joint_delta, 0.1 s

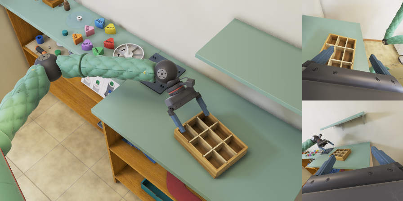R joints 1 27 67 144 -93 84 -6, 417 -551 1080, 96 29 -7, 28 -96 -7, 110. L joints 80 29 -74 100 -64 57 -40, 731 -140 995, -18 -80 -57, -98 22 0, 110. Torso joints 539. Base. Camera 96 -451 1979, 48 39 -78, 63 -78 0

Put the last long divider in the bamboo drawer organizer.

done
